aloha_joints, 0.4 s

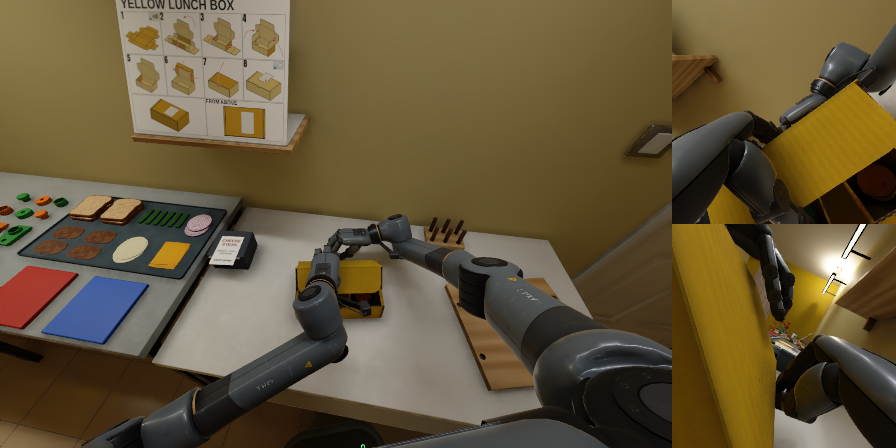R joints 47 29 -75 31 -14 70 66, 588 -75 869, -10 59 -80, 18 80 57, 0, tips 16 40 123, 24 52 125, 6 50 124, -13 52 121. L joints 16 20 -64 110 -27 -71 70, 479 -56 942, 31 -9 -95, -94 13 -32, 96, tips 17 11 122, 29 -105 124, 6 -107 125, -18 -107 121. Torso joints 752. Base. Camera 130 -12 1508, 68 -10 -72, -15 -99 0
[0.278, 0.355, -1.117, 1.918, -0.473, -1.233, 1.220, 1.00, 0.017, 0.011, 0.122, 0.029, -0.105, 0.124, 0.006, -0.107, 0.125, -0.018, -0.107, 0.121, 0.820, 0.499, -1.317, 0.536, -0.246, 1.227, 1.154, 0.00, 0.016, 0.040, 0.123, 0.024, 0.052, 0.125, 0.006, 0.050, 0.124, -0.013, 0.052, 0.121, 0.752, 0.000, 0.000, 0.000]

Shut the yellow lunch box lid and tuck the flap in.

[0.264, 0.370, -1.134, 1.877, -0.594, -1.161, 1.299, 1.00, 0.018, 0.008, 0.122, 0.029, -0.106, 0.124, 0.006, -0.107, 0.125, -0.018, -0.107, 0.121, 0.819, 0.500, -1.317, 0.538, -0.247, 1.226, 1.154, 0.00, 0.017, 0.042, 0.122, 0.024, 0.049, 0.124, 0.006, 0.050, 0.124, -0.013, 0.052, 0.121, 0.752, 0.000, 0.000, 0.000]
